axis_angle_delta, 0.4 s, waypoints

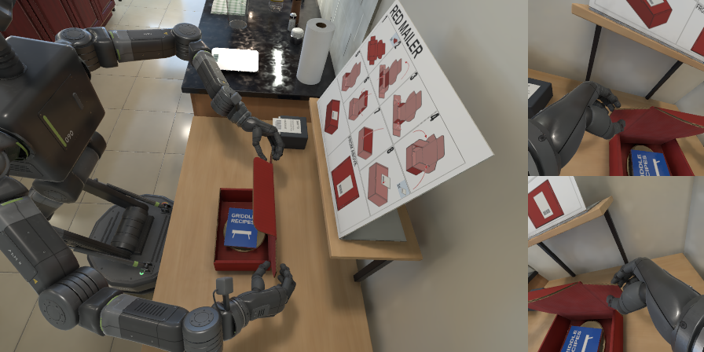R 666 -306 995, 12 84 -53, 99 -14 0, 23, tips 15 29 124, 21 66 125, 4 68 125, -12 67 122, -28 69 109. L 631 31 996, 30 -79 -53, -94 -35 0, 26, tips 15 -28 124, 21 -68 125, 4 -69 125, -13 -67 121, -28 -69 109. Base. Camera 609 -492 1647, 1 57 -82, 99 9 7

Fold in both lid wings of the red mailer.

right position: 0.0 0.0 0.0; rotation: 0.39 0.20 0.90 0.1; gripper: 1.5; thumb: 0.0 0.3 0.0; index: 0.0 -0.5 0.1; middle: 0.0 -0.4 0.0; ring: 0.0 -0.6 0.0; little: 0.0 -0.7 0.0
left position: -0.1 0.0 0.0; rotation: -0.65 -0.71 0.29 0.1; gripper: 1.9; thumb: 0.0 -0.2 0.1; index: 0.0 0.3 0.0; middle: 0.0 0.4 0.0; ring: 0.0 0.6 0.0; little: 0.0 0.6 0.0
base: 0.0 0.0 0.0
